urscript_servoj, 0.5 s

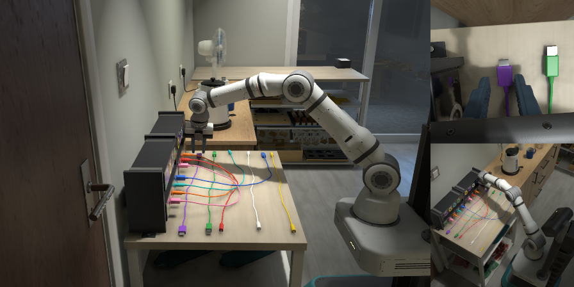R joints 22 42 68 -15 63 75, 679 -306 36, 5 -27 -96, -100 1 -6, 30. Torso joints 275. Base. Camera 637 1154 624, -2 -93 -36, -100 2 -1
servoj([0.3846, 0.7269, 1.1829, -0.2612, 1.0941, 1.3112])
rq_move(185)
set_torso([0.275])
set_base([0.000, 0.000, 0.0000])

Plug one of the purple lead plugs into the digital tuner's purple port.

servoj([0.3948, 0.7383, 1.1865, -0.2536, 1.0885, 1.2991])
